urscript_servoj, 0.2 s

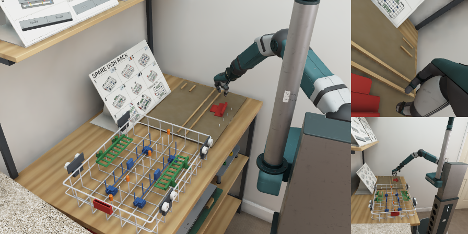R joints -40 65 70 4 -23, 614 466 67, 23 -11 -97, 53 85 3, 12, tips 15 28 125, 15 65 126, 6 44 74. Torso joints 751. Base. Camera -877 180 998, 76 27 -58, 34 -94 0
servoj([-0.6975, 1.1376, 1.2208, 0.0710, -0.3985])
rq_move(224)
set_thumb([0.015, 0.028, 0.125])
set_index([0.015, 0.065, 0.126])
set_middle([0.006, 0.044, 0.074])
set_torso([0.751])
set_base([0.000, 0.000, 0.0000])

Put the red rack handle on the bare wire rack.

servoj([-0.6966, 1.1408, 1.2151, 0.0741, -0.3994])
set_index([0.015, 0.066, 0.126])
set_base([-0.050, 0.001, -0.0481])
